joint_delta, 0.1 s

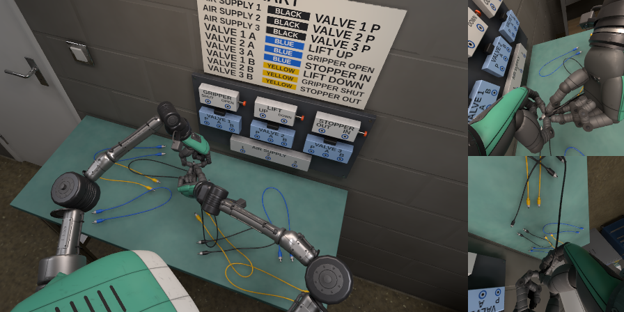R joints 131 30 -106 109 81 -33 -95, 559 94 240, 87 47 -12, -36 46 -81, 4, tips 15 40 124, 24 60 125, 7 59 127, -9 40 60, -21 39 54. L joints 113 29 -78 67 105 -93 -16, 577 109 226, -25 20 -95, -46 83 30, 2, tips 19 -35 105, 19 -58 108, 6 -45 63, -10 -43 56, -22 -42 51. Torso joints 181. Base. Camera 52 -222 1104, 56 20 -80, 33 -94 -1

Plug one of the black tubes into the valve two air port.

R500501500500499501502496t502516494i498492497m499487494r499500498l500500499 L499502500504499502501503t500503501i501499499m500500500r500501500l501501501 B500500500
